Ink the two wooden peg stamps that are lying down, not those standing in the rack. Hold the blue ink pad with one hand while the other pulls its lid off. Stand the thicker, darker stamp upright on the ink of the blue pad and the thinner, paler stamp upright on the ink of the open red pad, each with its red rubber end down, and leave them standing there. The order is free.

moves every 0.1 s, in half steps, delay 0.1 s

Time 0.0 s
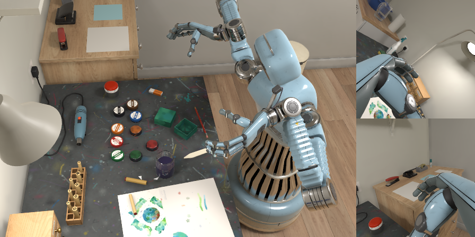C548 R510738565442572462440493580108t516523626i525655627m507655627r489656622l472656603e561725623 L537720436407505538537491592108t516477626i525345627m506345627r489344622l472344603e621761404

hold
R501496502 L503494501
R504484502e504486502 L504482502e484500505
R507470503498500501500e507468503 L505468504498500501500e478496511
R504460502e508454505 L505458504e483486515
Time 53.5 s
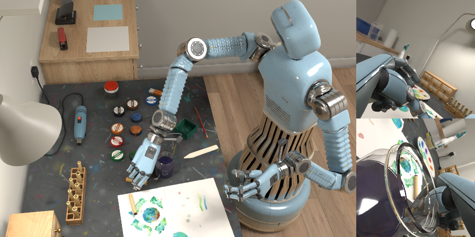C548 R472802442457590513481505402006t518568626i517611627m506570581r491563572l479560563e520724535 L554767420411531534541523588075t516457628i526365627m506365627r491437571l479439563e669809450

R501504502
Rt499498500
hold
Rt499501501i500497500m501499500
Rt499504501i500495500
Rt499505500
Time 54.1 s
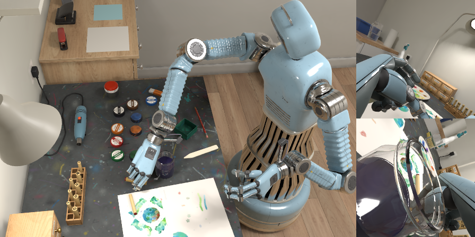C548 R472803442457590513480505402006t517568627i516611627m506569581r491563572l479560563e520725536 L553768420411531534541523588075t516457628i526365627m506365627r491437571l479439563e669809450

Rt499505499i500495500
Ri500495500
hold
Ri500495500
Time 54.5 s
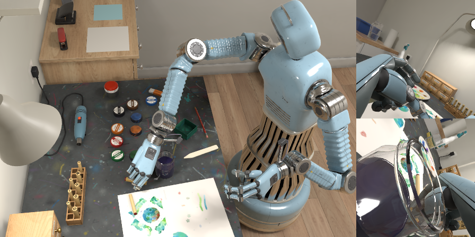C548 R472803442457590513481505402000t517572627i516606627m507569581r491563572l479560563e520725536 L554768420411531534541523588075t516457628i526365627m506365627r491437571l479439563e669809450

Rt500501500
Ri501495500
Rt499497501
Ri501495500
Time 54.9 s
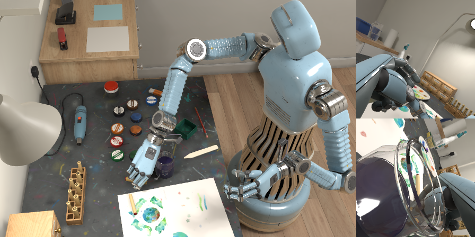C548 R472803442457590513481505402000t518572627i517604627m507569581r491563572l479560563e520725536 L554768420411531534541523588075t516457628i526365627m506365627r491437571l479439563e669809450

Rt498498501i499499500
Rt498502500i500497499m501501497r500500498l501500498
Rt498504499i500494498m501499496r500499496l501500496
Ri501493498
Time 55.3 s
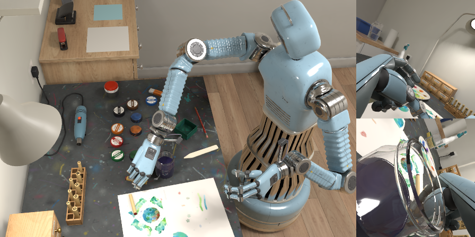C548 R472803442457590513481505402000t518572628i517602627m507568581r491562571l479561562e520725536 L554768420411531534541523588075t516457628i526365627m506365627r491437571l479439563e669809450

Rt498502500i501492499m500499496r500500496l501500496
Rt498503498i501495500m500499496r500500496l501500497
Rr500500496l501500497
Rr499500497l501500497
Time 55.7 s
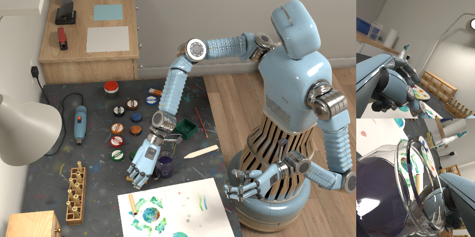C548 R472803442457590513480505402000t518572627i517601627m506566580r491562565l480561557e520725536 L554767420411531534541523588075t516457628i526365627m506365627r491437571l479439563e669809450

Rm501499496r499501497l500501497
hold
Rm501499496r499502499
R500498500
R500496500
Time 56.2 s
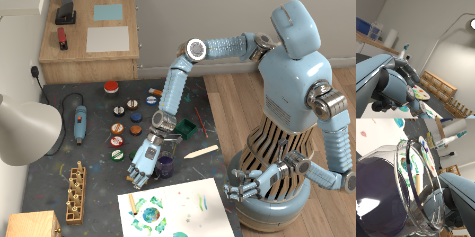C548 R472803442457590513480505402000t518572627i517601627m507566579r490562562l479562554e520725536 L553768420411531534541523588075t516457628i526365627m506365627r491437571l479439563e669809450

R500488500
R500480500
R501476502
R501476502
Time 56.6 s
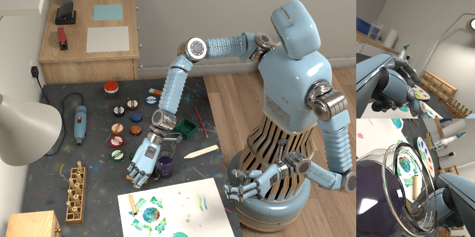C548 R472800442457590513481505402000t518572627i517601628m507566578r490563562l479562554e520722536 L554767420411531534541523588075t516457628i526365627m506365627r491437571l479439563e669809450

R500478500e505482501
R500484500e506484499
R500490500
hold
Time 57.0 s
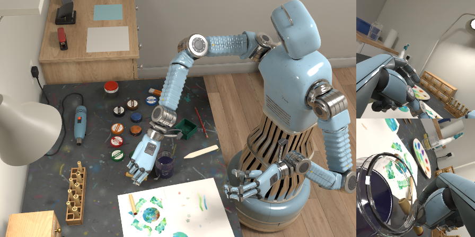C548 R472796442457590513480505402000t518572627i517601628m507566578r490563562l479562554e521720536 L554767420411531534541523588075t516457628i526365627m506365627r491437571l479439563e669809450

R501498502
hold
hold
R501494502
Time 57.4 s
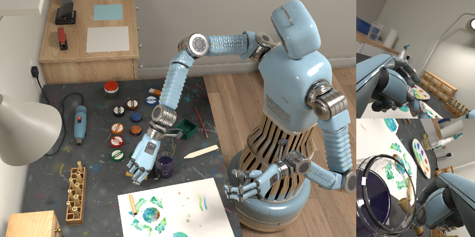C548 R472796442457590513480505402000t518572627i517601628m507566578r490563562l479562554e521719536 L554768420411531534541523588075t516457628i526365627m506365627r491437571l479439563e669809450

R500488504499500498500
R498484513496502493500
R497482525493504488500
R493480539488508484500
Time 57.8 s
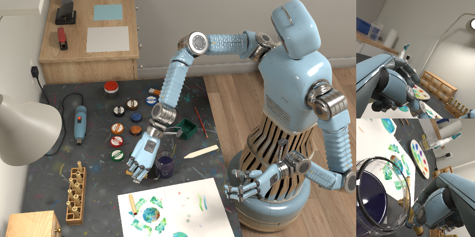C548 R472794444461591512480504402000t518572627i517601628m507566578r490563562l479562554e520718540 L554768420411531534541523588075t516457628i526365627m506365627r491437571l479439563e669809450

R494482551485510479500
R492488559484512474500
R489490563482512471500t499504499m501499496r500501499
R490490565482512471500i500494499r500501498l501500499
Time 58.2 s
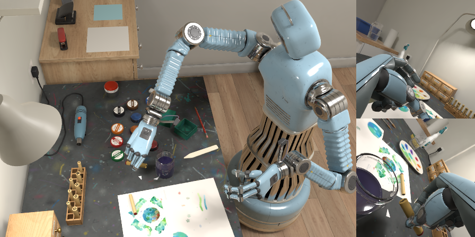C548 R470790455477597503472496404000t518572627i517601628m507566578r490563562l479562554e516718556 L553768420411531534541523588075t516457628i526365627m506365627r491437571l479439563e669809450

R490492565482514471500t499505498l501500498
R490492565482514471500t499506498i501493498m501499496r500501497
R490492565481512472500i501492498l500500498
R491492566481512472500t499507498m501499496r499501498
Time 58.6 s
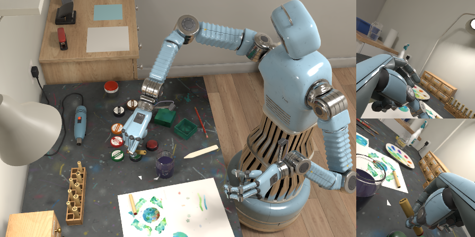C548 R469789469498600490461490409000t518572627i517600627m507566577r491564560l479562553e514725574 L554768420411531534541523588075t516457628i526365627m506365627r491437571l479439563e669809450

R491494566482512471500m501499496r499501498
R490492565481512469500m501499496l501501499
R490494565480512470500
R490494565481514472500
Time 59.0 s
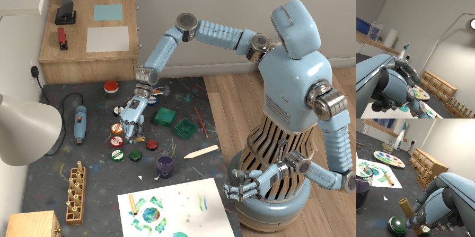C548 R468787482518595475450487414000t518572627i517600627m507566575r490564558l478563551e517733590 L554768420411531534541523588075t516457628i526365627m506365627r491437571l479439563e669809450

R492494564482514471500m500499496
R492494564482512471500
R492496564482512471500
R492496564481512472500m501499496e521538546
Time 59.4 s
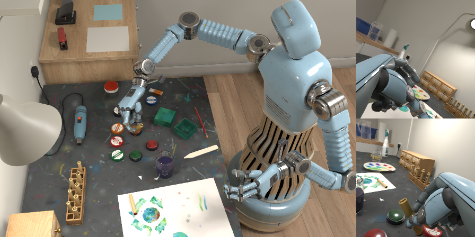C548 R467785496534585460439488422000t517572627i517600627m507567574r490564558l478563551e521739601 L553767420411531534541523588075t516457628i526365627m506365627r491437571l479439563e669809450

R492496564481512472500e522542543
R491498566482512471500e525536541
R492496564482512471500m500500496e525532537
R494498562481514472500e527532537
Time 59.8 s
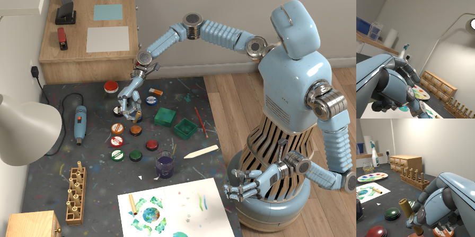C548 R466784508545572447430490429000t517572627i517600627m507567572r490564558l478563551e525745609 L553767420411531534541523588075t516457628i526365627m506365627r491437571l479439563e669809450

R495500561481512472500e528532534
R495502557483510473500m500500497e523528526
R494506548486510478500e520528521
R498512534491508485500
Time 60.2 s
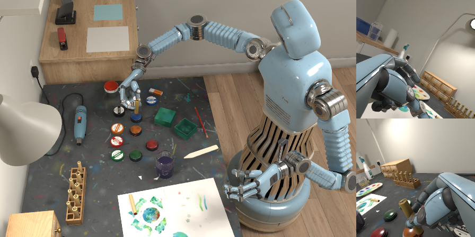C548 R465783521552553433423497437000t517572627i517600627m507568569r490564558l478563551e531751616 L554767420411531534541523588075t516457628i526365627m506365627r491437571l479439563e669809450

R499516522494504490500t500506498i501493498m500501497l500500499
R499514510t501504499i501495499
R499512503499500498500t501503499i501496499m501500500r500500501l501499501e503522498
Rm500499502r500500503l501499502e503518498
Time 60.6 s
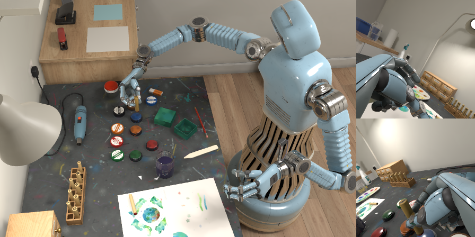C548 R464785526553545428420500440000t517572627i517600627m507569567r490564557l478563551e533755618 L553767420411531534541523588075t516457628i526365627m506365627r491437571l479439563e669809450

Rm500499503
Rl501499502
hold
R502500499
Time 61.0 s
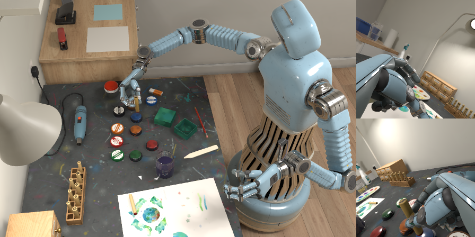C548 R464786526554545428420500440000t517572627i517600628m507568569r490564560l479561554e533758618 L553768420411531534541523588075t516457628i526365627m506365627r491437571l479439563e669809450

R500502500498500501500
R500506500497500502500
R497512499495500503500
R496516498494500506500m500500501r500500501e505538492
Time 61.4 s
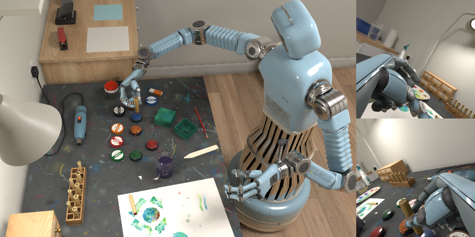C548 R464787526553544428420498440000t517572627i517600628m507568569r490564560l479561554e534759618 L553767420411531534541523588075t516457628i526365627m506365627r491437571l479439563e669809450

R497516499496500505500e505538492
R499514498497500502500e503526493
R502508499e502516496
R500508500e502516496
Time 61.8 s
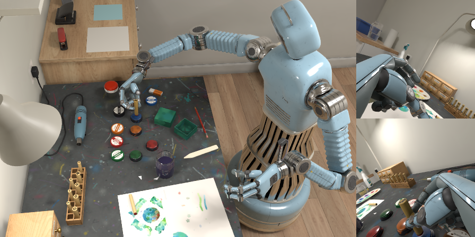C548 R463790525552543426420494440000t517572627i517600628m507568570r490564561l479561554e534766616 L553767420411531534541523588075t516457628i526365627m506365627r491437571l479439563e669809450

R500504500e502514496
R500502500e503512498
hold
Rt500503499i500497499
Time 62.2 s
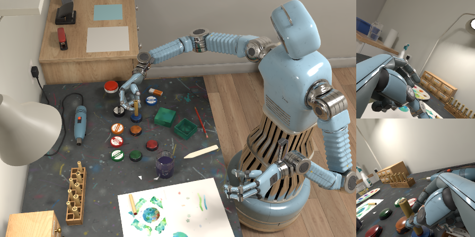C548 R463791525552543426420494440000t517572627i517600628m507568570r490564561l479561554e535769615 L554768420411531534541523588075t516457628i526365627m506365627r491437571l479439563e669809450

R500500500t500501500i500499500
Rt500499500i500501500
Rt500497500i500503500
Rt500496502i500505500
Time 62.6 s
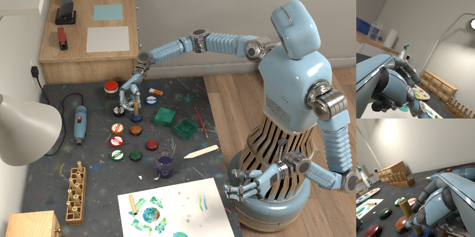C548 R463791525552543426420494440000t517571627i517601628m507568570r490564561l479561554e535769615 L553767420411531534541523588075t516457628i526365627m506365627r491437571l479439563e669809450

Rt500490500i500516500m500500505r500500503l501499503
Rt499494500i499513500m500501507l501498504
Ri499508499m500501508r500497506l501498505
Rt499496500m500501506r500498505l501499504
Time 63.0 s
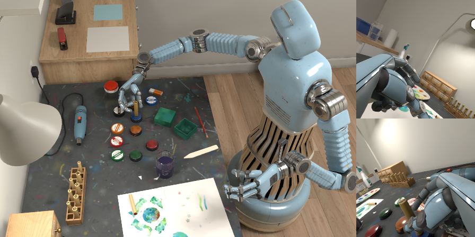C548 R463791525552543426420494440012t517563628i516615628m507568576r491564564l479560557e535769615 L553767420411531534541523588075t516457628i526365627m506365627r491437571l479439563e669809450

Rt500502499m500500504r500498505l501500502
Rt500503497m500499502r500500503l501501502
Rt499504498r500501502
Rt499502499m500499501r500501502l501501502
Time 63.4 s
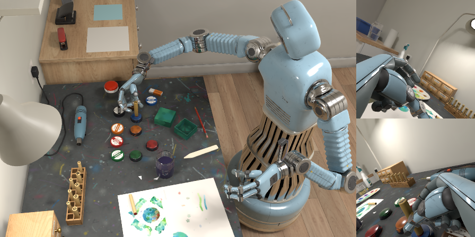C548 R463791525552543426420494440015t517561627i516615627m507570580r491561569l479559561e535769615 L553767420411531534541523588075t516457628i526365627m506365627r491437571l479439563e669809450

Rr500501502
Rm500499501
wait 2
R499496503
R495494508
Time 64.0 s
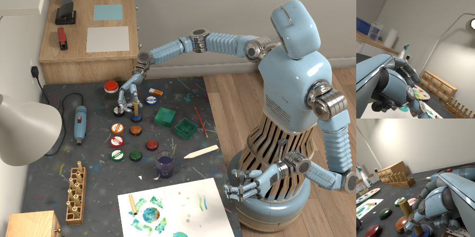C548 R463791525552543426420494440014t517562627i516615627m507570581r491563572l480560563e535769615 L553768420411531534541523588075t516457628i526365627m506365627r491437571l479439563e669809450

R491490515e502508496
R485484521t499505499i500495500e500512493
R482474528e496506493
R479466527501500502500i500495500e493496493
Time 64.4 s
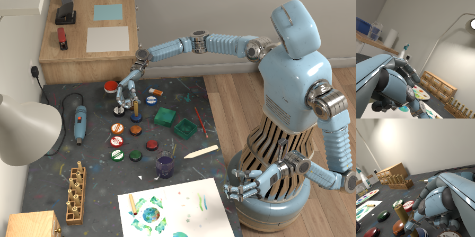C548 R460788530552543426420494440009t517565627i516612627m507570581r491563572l480560563e535770614 L553768420411531534541523588075t516457628i526365627m506365627r491437571l479439563e669809450

R479458515504502502500t499501500i500498500e490482495
R484454496507502503500t499502500i500497500m501499498r499500497l500501498e486470497
R493454465509504504500i500498500m500499500r499500500l500501500
R497456438512506504500t499503500m500499498r500500497l501500498
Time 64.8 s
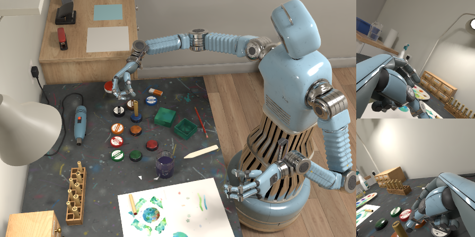C548 R456778529550548428419495441006t517567627i516609627m507569581r490563570l479561561e532765613 L553768420411531534541523588075t516457628i526365627m506365627r491437571l479439563e669809450

R504460418516506507500t499502500i500500501m500499501r500500502l501500501
R508464406519508507500l501500501
R510472400519510507500
R510480398517510508500m500500501
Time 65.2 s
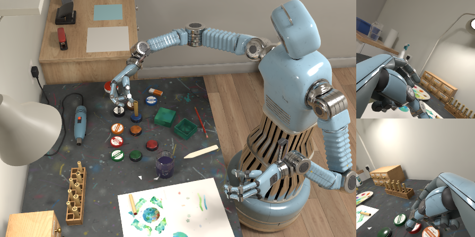C548 R457772512545558431417499445004t517568627i516610628m507569581r491563572l479561562e528757610 L554768420411531533541523588075t516457628i526365627m506365627r491437571l479439563e669809450

R509492396517508508500t500500499i500500499
R511498395519508507500
R510502393519508507500
R510502393518510510500t500501500
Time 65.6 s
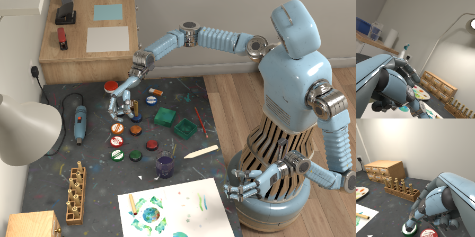C548 R458771490538569438414501450006t517567626i516610627m507569581r490563572l479561563e520749599 L553768420411531533541523588075t516457628i526365627m506365627r491437571l479439563e669809450

R510504393520510509500
R510504393520510509500e475488398
R510506393520508509500e482488394
R510510393519508507500
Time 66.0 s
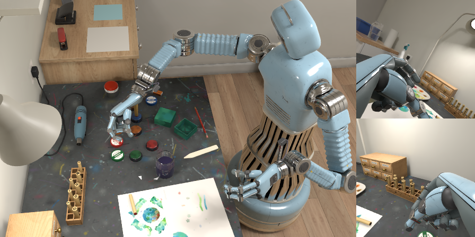C548 R460772467529579446410503456005t518568626i516610627m507569581r490563572l479561563e514746579 L553768420411531533541523588075t516457628i526365627m506365627r491437571l479439563e669809450

R511518395519510507500
R510524398518510510500
R511532399517508508500
R511542402517508508500m499500500
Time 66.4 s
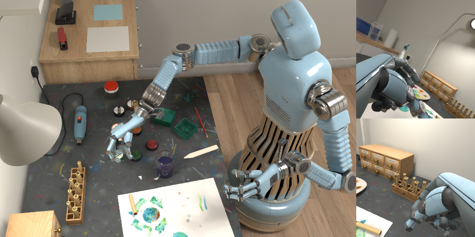C548 R461777445522587456408503462005t518568626i516610627m507569581r490563572l479561563e513745554 L554767420411531533541523588075t516457628i526365627m506365627r491437571l479439563e669809450

R509546408517508508500
R508546418514506508500
R507544435510506505500
R507538454509504504500
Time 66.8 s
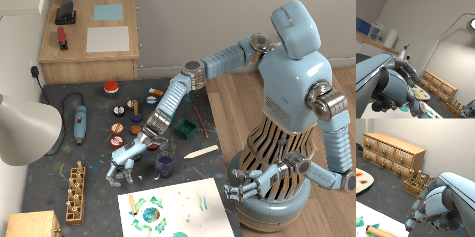C548 R462786427516592465406503466005t518568626i516610627m506569581r490563572l479561563e523746527 L554768420411531533541523588075t516457628i526365627m506365627r491437571l479439563e669809450

R505528474
R503520489502502503500t499501500
Rm501499500
R500504500
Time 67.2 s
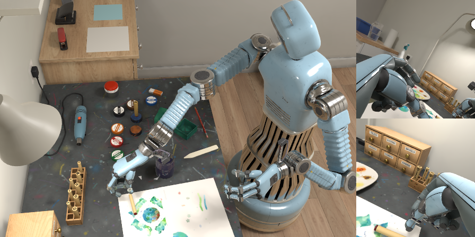C548 R463792422514594468405503468005t517568627i516610627m506569581r490563572l479561563e532747514 L553767420411531534541523588075t516457628i526365627m506365627r491437571l479439563e669809450

hold
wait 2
R503500501
R506504499
R511510498
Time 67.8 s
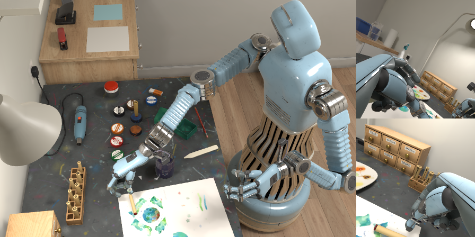C548 R463792422513594468405503468005t517568627i516610627m507569581r490563572l479561563e532747514 L553768420411531534541523588075t516457628i526365627m506365627r491437571l479439563e669809450

R519518493
R527528491
R527532491
R517530494m500500501
